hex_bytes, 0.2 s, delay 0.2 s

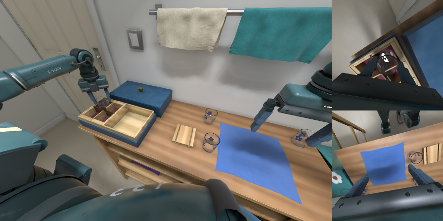R 296 232 171, 0 100 0, -93 0 38, 110. L -333 346 466, 0 100 -1, 92 0 40, 57. Base. Head 22 42. Camera 434, 0 67 74, 100 0 0

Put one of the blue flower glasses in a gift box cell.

80080080080080080000080180083980080080086B800800800800800
